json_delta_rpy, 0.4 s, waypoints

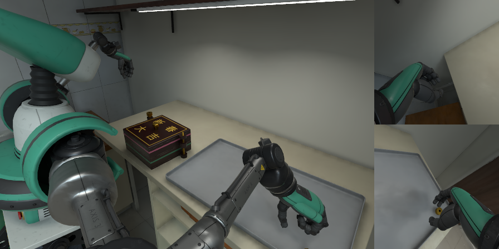R 410 -553 66, 0 1 -100, 57 -82 -1, 36, tips 15 21 124, 24 72 125, 6 72 125, -10 40 66, -22 39 59. L 530 430 245, 1 0 -100, -98 -18 -1, 18, tips 15 -30 124, 21 -63 125, 4 -63 125, -12 -64 121, -28 -65 109. Base. Camera -15 -643 529, 60 66 -46, 73 -68 -3

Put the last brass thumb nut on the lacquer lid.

{"right": {"position": {"x": -17.1, "y": -48.6, "z": -15.2}, "rotation": {"roll": -0.7, "pitch": -0.1, "yaw": -7.3}, "thumb": {"thumb_x": 0.1, "thumb_y": 0.1, "thumb_z": 0.0}, "middle": {"middle_x": 0.0, "middle_y": -0.2, "middle_z": 0.0}, "ring": {"ring_x": 0.0, "ring_y": 0.0, "ring_z": 0.2}, "little": {"little_x": 0.2, "little_y": -0.4, "little_z": -0.5}}, "left": {"position": {"x": 0.1, "y": 0.2, "z": -0.1}, "thumb": {"thumb_x": -0.2, "thumb_y": 0.7, "thumb_z": -0.4}, "index": {"index_x": 0.0, "index_y": 0.2, "index_z": 0.0}, "ring": {"ring_x": 0.0, "ring_y": 0.6, "ring_z": 0.0}, "little": {"little_x": 0.0, "little_y": 0.4, "little_z": 0.0}}, "base": {"forward": 0.1, "left": 0.1, "turn_left": 0.0}}
